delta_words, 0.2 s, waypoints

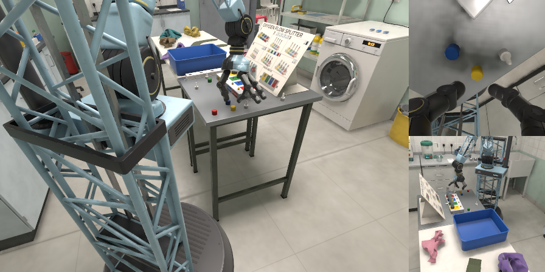R 103 427 849, -8 96 -25, 88 -5 -47, 35, tips 0 -30 176, 30 124 157, 0 28 178, -30 118 163. Base. Camera 1290, -3 60 80, 100 5 0

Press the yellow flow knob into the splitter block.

R right 1 down 4 close 1t500500500i500500500m500500500r500503497 B500500500
